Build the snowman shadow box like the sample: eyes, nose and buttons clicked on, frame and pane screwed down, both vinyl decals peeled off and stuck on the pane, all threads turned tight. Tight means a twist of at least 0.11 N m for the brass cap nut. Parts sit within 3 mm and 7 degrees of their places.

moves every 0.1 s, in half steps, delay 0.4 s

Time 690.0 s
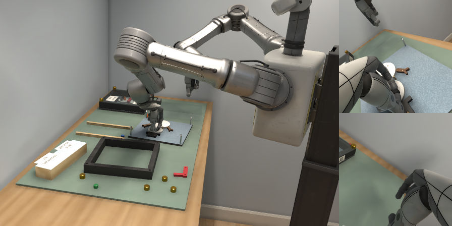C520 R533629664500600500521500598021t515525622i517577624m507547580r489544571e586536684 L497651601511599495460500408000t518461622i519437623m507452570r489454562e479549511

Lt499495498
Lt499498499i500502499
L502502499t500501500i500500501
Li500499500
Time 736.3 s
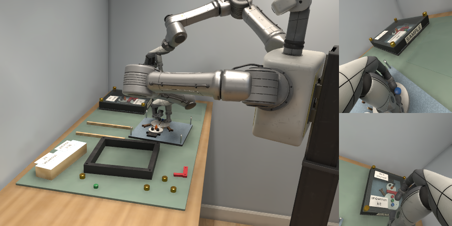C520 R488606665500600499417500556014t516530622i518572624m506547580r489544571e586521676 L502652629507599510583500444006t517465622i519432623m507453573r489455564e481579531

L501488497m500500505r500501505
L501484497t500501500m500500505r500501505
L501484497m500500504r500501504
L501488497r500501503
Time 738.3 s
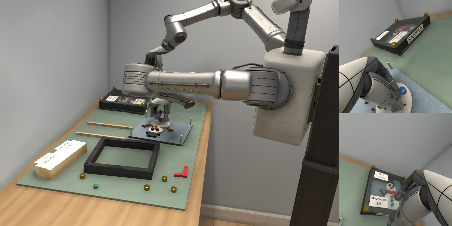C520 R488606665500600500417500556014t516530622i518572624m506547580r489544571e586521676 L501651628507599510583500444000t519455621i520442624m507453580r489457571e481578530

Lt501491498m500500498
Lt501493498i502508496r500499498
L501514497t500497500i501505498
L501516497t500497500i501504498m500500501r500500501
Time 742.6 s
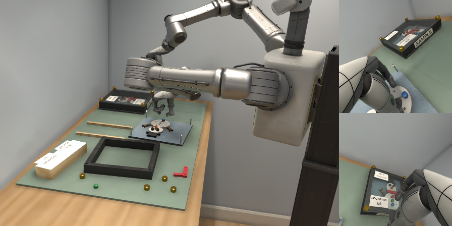C520 R488607665500600499417500556014t516530622i518572624m506547580r489544571e586521676 L503645629506599510591499459014t516470622i518428624m507453580r489456571e483575536

L498534513
L499532510e506520510
L499520503e504512507
L501512497e502508503
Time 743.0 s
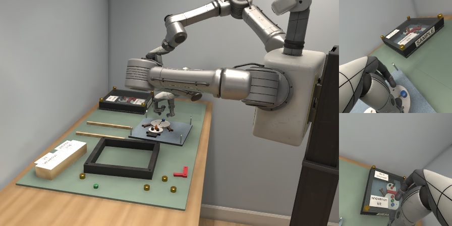C520 R488606665500600500417500556014t516530622i518572624m506547580r489544571e586521676 L503646629505599510592499460014t516470622i518428624m507453580r489456571e483576537

L502508496
hold
hold
Lt500501500
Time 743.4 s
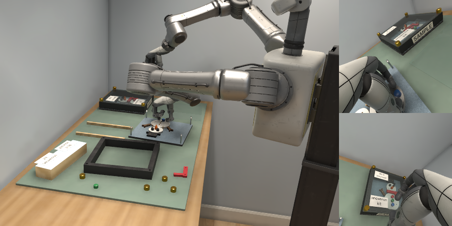C520 R488607665500600499417500556014t516530622i518572624m506547580r489544571e586521676 L503652631505599510592499460014t516470622i518428623m507453580r489456571e484579538

hold
Lt500499500
Lt501495500i500504501
hold
Lt500499500
Lt500502500i501505500
L502500496
Li501505500
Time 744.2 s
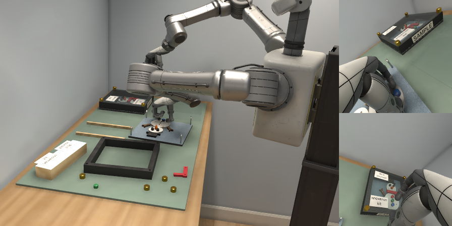C520 R488607665500600499417500556014t516530622i518572624m506547580r489544571e586521676 L503652631505599511592500460011t517468622i518430623m507453580r489456571e484579538

Li500504500
L501500497i500504500
Li500504500
Li500504501
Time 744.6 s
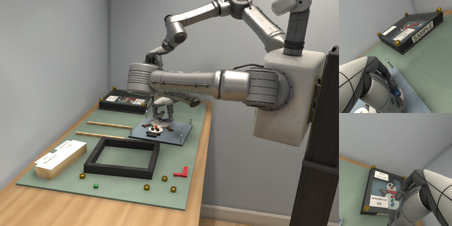C520 R488607665500600499417500556014t516530622i518572624m506547580r489544571e586521676 L503652631505599511592500460009t517469622i519435623m507453580r489456571e484579538

Li500504501
L501502497i500504500
Lt500498499i500501499
L503502498t501494499i501503498m500500498r500500498
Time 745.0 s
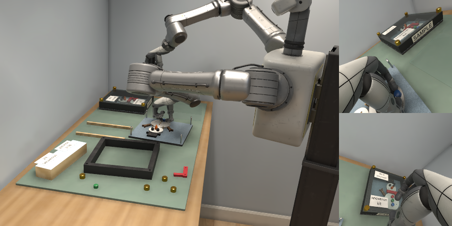C520 R488606665500600499417500556014t516530622i518572624m506547580r489544571e586521676 L503652631505599511592499460007t516469622i519439623m507453580r489456571e484579538

Lm500500496r500500497
Lt500495499r500500497
L501500497i500504499m500500497r500500497
Lt500496499m500500497r500500497
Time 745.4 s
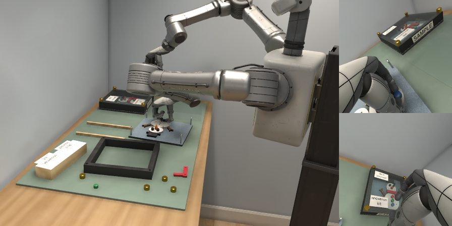C520 R488607665500600499417500556014t516530622i518572624m506547580r489544571e586521676 L503652631505599511592499460006t516469622i519441623m507453580r489456571e484579538

Lm500500497r500500497
hold
Lm500500497r500499497
L501494497
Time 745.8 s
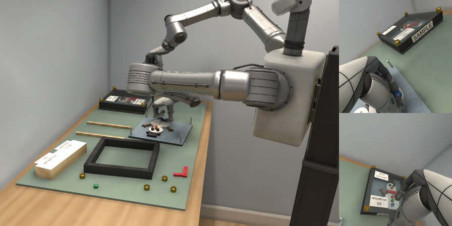C520 R488607665500600499417500556014t516530622i518572624m506547580r489544571e586521676 L503652631505599511592499460004t517468622i520442623m507453576r489456567e484579538

L501488497
L501484497t500496499i501503498m500499498r500499499
L500482496t500498500i500502499m500499500
L494474494m500500501r500500501
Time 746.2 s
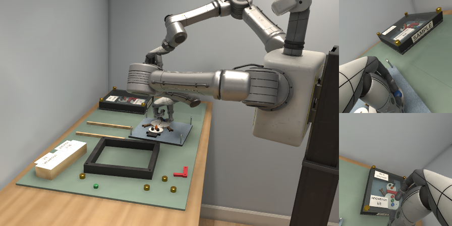C520 R488607665500600499417500556014t516530622i518572624m506547580r489544571e586521676 L503652631505599511592499460004t517468622i519442623m507453572r489455564e484579538

L490470492m500501502r500501502
L487488489m500501502
L489514490
L493518492
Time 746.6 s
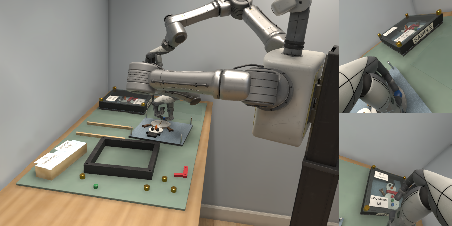C520 R488607665500600499417500556014t516530622i518572624m506547580r489544571e586521676 L503649630505599510592499460005t517468622i519441624m507452570r489454563e483577537

L498508497
Le500498500
hold
hold
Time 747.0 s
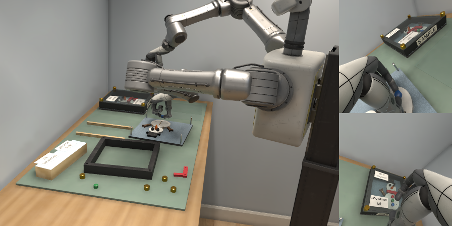C520 R488607665500600499417500556014t516530622i518572624m506547580r489544571e586521676 L500649629506599510592499460005t517468622i519441624m507453572r489455564e482577535

hold
L500500496
L500504493
L500504493
